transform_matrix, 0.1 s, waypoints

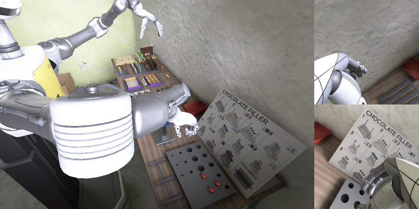R 624 -284 173, 1 -1 -100, 100 -5 1, 29, tips 15 28 135, 26 73 135, 7 73 136, -11 43 71. L 656 250 472, 0 0 -100, -100 0 0, 104, tips 9 10 133, 25 -112 135, 6 -113 135, -11 -113 131. Base. Camera 371 -698 697, 24 76 -60, 94 -33 -4
right matrix: 0.054 0.999 0.008 0.624 0.999 -0.054 -0.008 -0.284 -0.008 0.008 -1.000 0.173; gripper: 0.029; thumb: 0.015 0.028 0.135; index: 0.026 0.073 0.135; middle: 0.007 0.073 0.136; ring: -0.011 0.043 0.071
left matrix: 0.000 -1.000 -0.003 0.656 -1.000 0.000 0.000 0.250 0.000 0.003 -1.000 0.472; gripper: 0.104; thumb: 0.009 0.010 0.133; index: 0.025 -0.112 0.135; middle: 0.006 -0.113 0.135; ring: -0.011 -0.113 0.131
base: 0.000 0.000 0.000

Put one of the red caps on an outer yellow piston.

right matrix: -0.007 1.000 0.017 0.635 1.000 0.007 -0.020 -0.334 -0.020 0.017 -1.000 0.151
left matrix: 0.000 -1.000 -0.002 0.656 -1.000 0.000 0.000 0.249 0.000 0.002 -1.000 0.473
base: 0.000 0.000 0.001
